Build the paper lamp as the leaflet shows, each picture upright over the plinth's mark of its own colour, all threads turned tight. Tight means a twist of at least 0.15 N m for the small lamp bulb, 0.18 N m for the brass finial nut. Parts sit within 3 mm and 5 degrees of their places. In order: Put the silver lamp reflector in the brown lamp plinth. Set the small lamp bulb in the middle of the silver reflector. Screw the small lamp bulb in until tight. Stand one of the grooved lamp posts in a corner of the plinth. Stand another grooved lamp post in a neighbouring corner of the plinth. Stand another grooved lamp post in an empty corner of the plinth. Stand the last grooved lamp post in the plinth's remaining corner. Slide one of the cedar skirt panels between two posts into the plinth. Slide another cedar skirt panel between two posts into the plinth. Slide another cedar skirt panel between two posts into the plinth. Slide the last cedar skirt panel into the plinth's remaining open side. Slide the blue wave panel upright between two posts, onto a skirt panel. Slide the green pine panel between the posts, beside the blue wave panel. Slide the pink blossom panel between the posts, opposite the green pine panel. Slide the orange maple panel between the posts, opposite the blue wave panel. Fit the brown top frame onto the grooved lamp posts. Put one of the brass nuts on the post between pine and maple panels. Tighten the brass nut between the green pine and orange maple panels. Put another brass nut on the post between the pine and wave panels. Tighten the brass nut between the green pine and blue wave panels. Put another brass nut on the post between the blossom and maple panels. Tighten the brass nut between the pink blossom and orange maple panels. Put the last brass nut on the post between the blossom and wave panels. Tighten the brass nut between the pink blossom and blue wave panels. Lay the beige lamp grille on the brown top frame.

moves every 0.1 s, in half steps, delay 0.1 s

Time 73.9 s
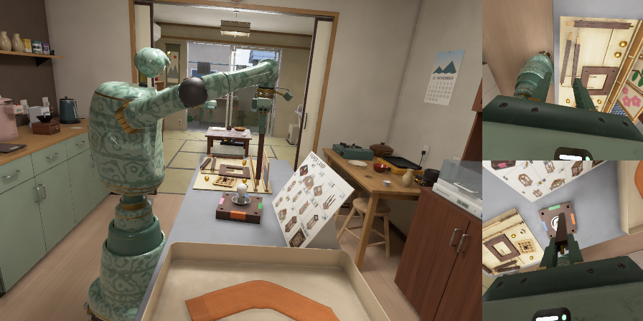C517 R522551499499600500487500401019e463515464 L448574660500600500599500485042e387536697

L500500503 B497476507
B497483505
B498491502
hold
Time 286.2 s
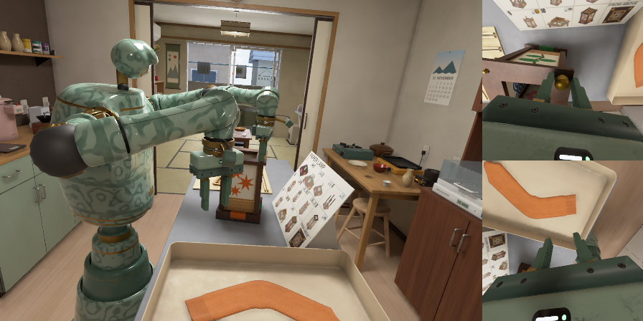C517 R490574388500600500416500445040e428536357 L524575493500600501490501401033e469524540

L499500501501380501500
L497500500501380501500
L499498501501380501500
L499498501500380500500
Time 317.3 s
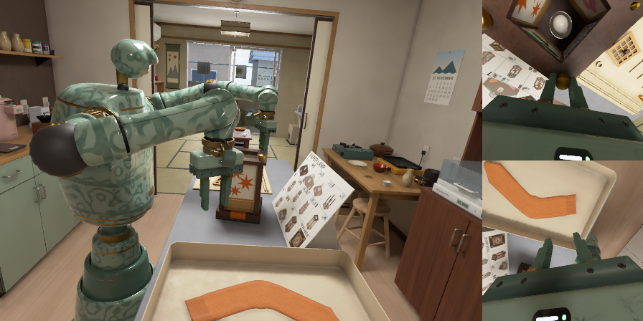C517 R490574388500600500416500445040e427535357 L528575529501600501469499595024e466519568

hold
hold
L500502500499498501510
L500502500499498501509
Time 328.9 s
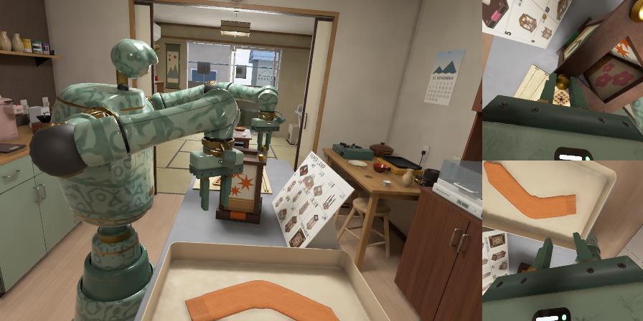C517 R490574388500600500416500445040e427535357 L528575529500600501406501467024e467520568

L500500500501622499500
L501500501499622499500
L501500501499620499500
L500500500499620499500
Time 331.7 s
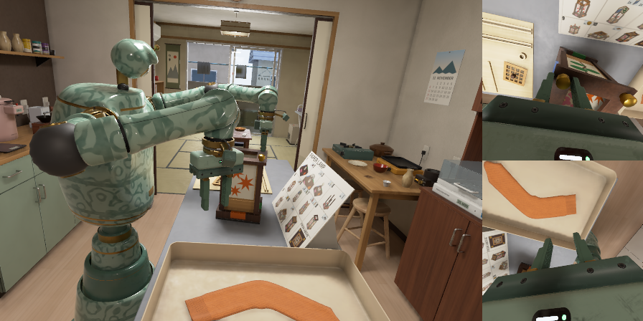C517 R490574388500600500416500445040e427535357 L527575529500600502511502401033e467522569

L499500499500380500500e504514504
L499498499500380500500
L500498500500378500500
L501498501500380500500
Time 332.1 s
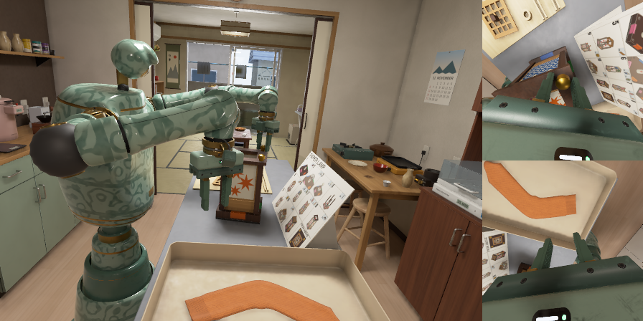C517 R490574388500600500416500445040e427536357 L527575528500600501583501444033e468525569

L499500501500380500500
L499500501500382500500
L500498500500380500500
L500498500500382500484
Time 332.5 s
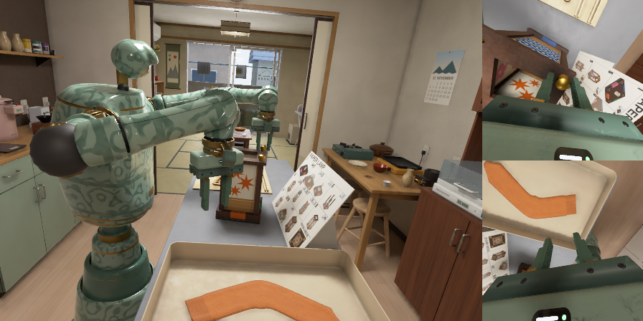C517 R490574388500600500416500445040e427536357 L528575528500600501596500527033e468526570

L500500500500418500500
L499500501500464500500
hold
L500500500500502500500
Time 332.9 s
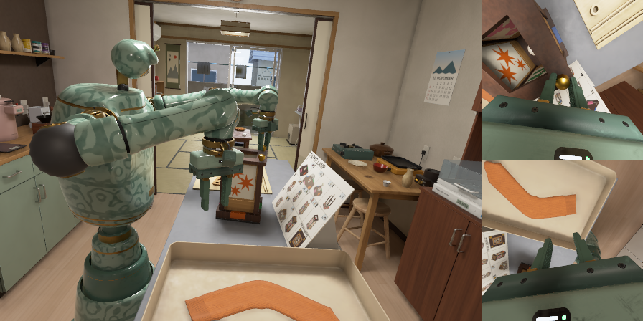C517 R490574388500600500416500445040e427536357 L528575528501600501573499569024e469528570

L499500499500536500490
L497500500500580500500
L497500500500608500500
L499500501500612500500
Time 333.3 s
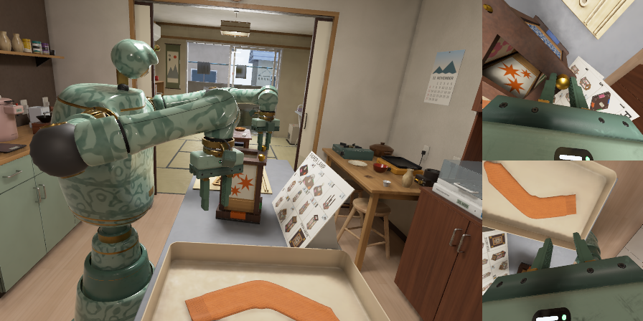C517 R490574388500600500416500445040e427536357 L528575528501600501593499538024e468527570

L499500501500612500500
L499502501500612500500
L499502501500612500500
L499502501500612500500
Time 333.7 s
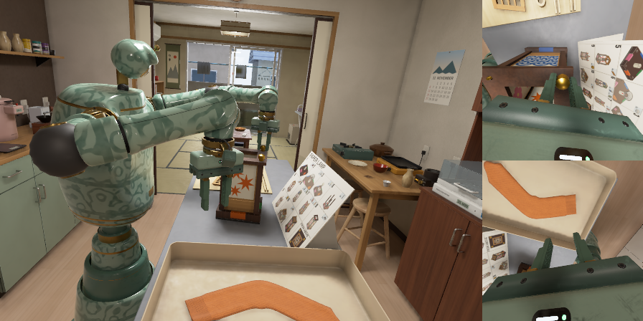C517 R490574388500600500416500445040e427536357 L527575528500600501591500458024e468525569

L499502501501612499500
L499502501501612499500
L499502501500612500500
L499502501500612500500
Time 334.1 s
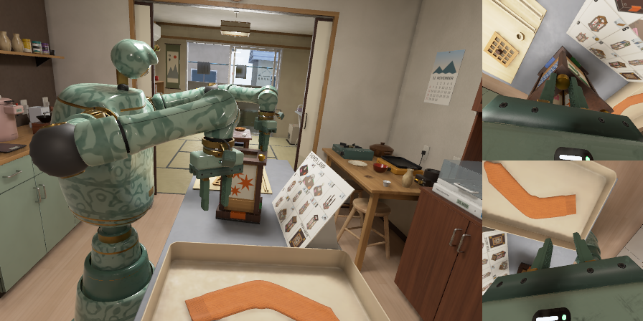C517 R490574388500600500416500445040e427536357 L527575529500600501533501406024e467523569

L499502501500612500500
L500502500501614499500
L501502501501612499500
L500502503500612500500
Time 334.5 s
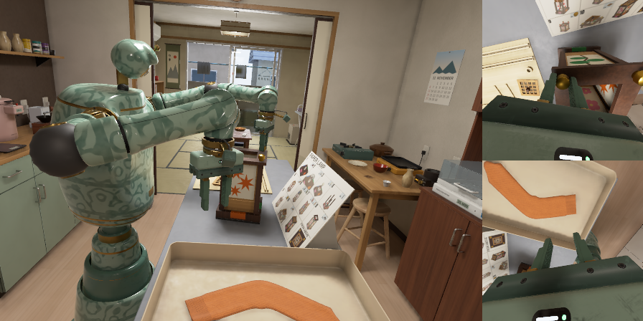C517 R490574388500600500416500445040e427536357 L527575529501600502454502411024e467521569

L501502501500614500500
L501502501501614499500
L500502500501612499500
L501502501501612499500
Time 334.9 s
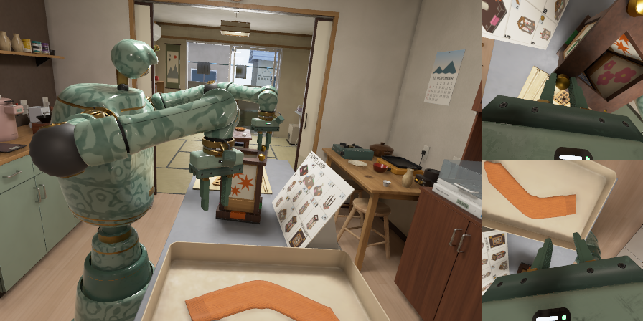C517 R490574388500600500416500445040e427536357 L527575529501600501404501472024e467520568

L501502501501594499500
L501502501500574500500
L500502500500562500500
L500502500499558499500
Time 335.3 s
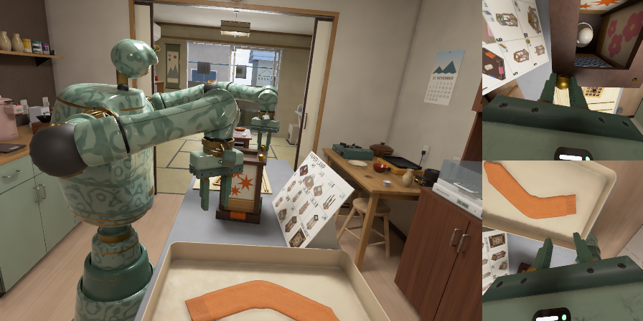C517 R490574388500600500416500445040e427536357 L528575529500600501406500535024e467520568

L500502500499558499500
L500502500500558500500
L500502500501542499500
hold
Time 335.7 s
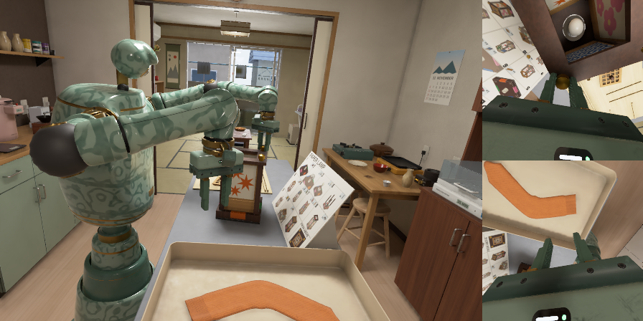C517 R490574388500600500416500445040e427536357 L528575529501600501427500568025e466519568

hold
L500502500500502500515
hold
hold
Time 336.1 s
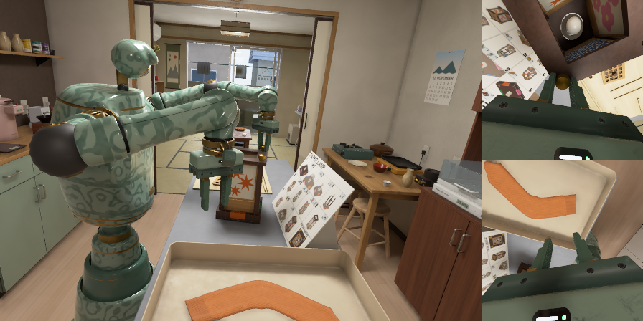C517 R490574388500600500416500445040e427536357 L528575529501600501430500571039e466519568

hold
hold
L497496500500496500500
L499492501500492500500
L499476501500480500500
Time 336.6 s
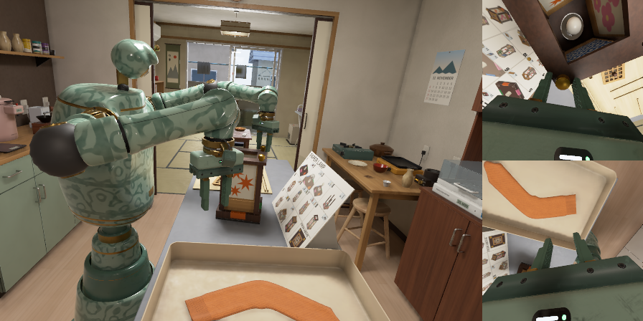C517 R490574388500600500416500445040e427536357 L528575529501600501429500570039e466519568

L498460504500466500500
L491456522499456499500
L483464546499454499500
L475488576499464501500
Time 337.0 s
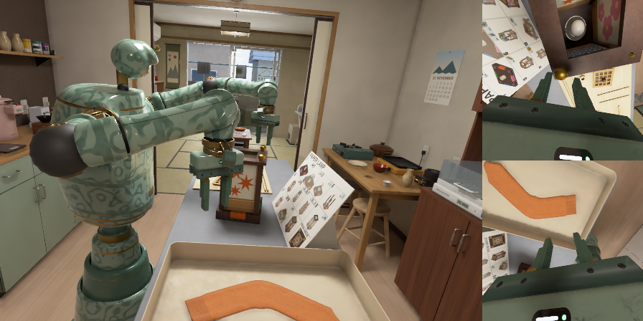C517 R490574388500600500416500445040e427535357 L527568532502600501413501550039e465516569

L471520594499478501500
L468544602500486500500
L466556604500488500500
L465560605500490503500
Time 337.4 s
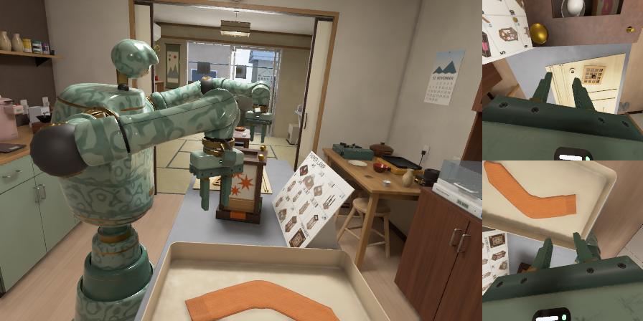C517 R490574388500600500416500445040e427536357 L521573551502600501406501535039e459516586

L466562607499490501500
L468564605500490500500
L466562604500490500500
L466562604501488501500
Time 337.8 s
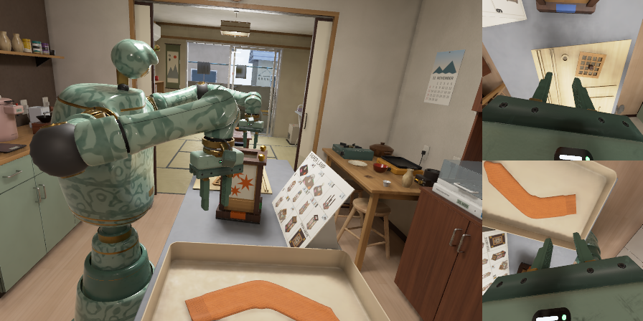C517 R490574388500600500416500445040e427536357 L514586573501600500404501528039e449524602

L466562604501488501500
L468562605500490500500
L468562605500490500500
L468562605500488500500
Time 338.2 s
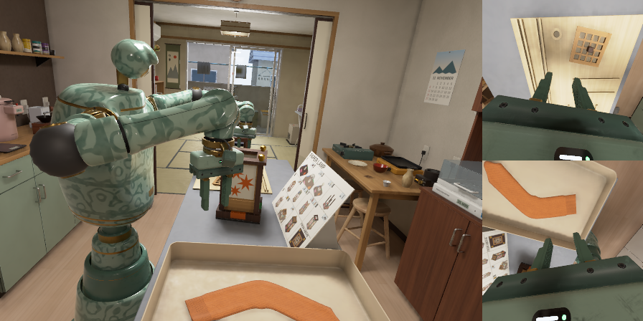C517 R490574388500600500416500445040e427536357 L507599595501600500402500521039e439531614

L469562604500488500500
L468562605500488500500
L468562602500490500500
L468560600500490500500
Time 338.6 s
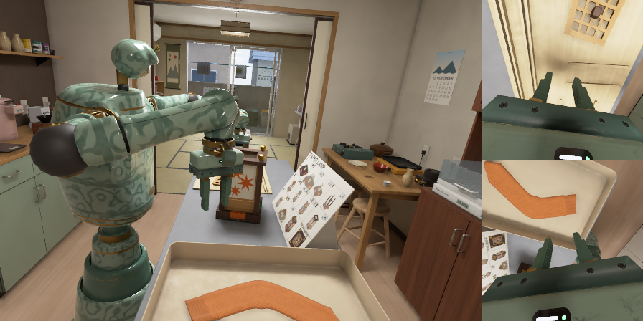C517 R490574388500600500416500445040e427536357 L500613617500600500401500512039e431538620

L471556594501490499500
L478542573501492499500
L485528551
L492514527500498500500
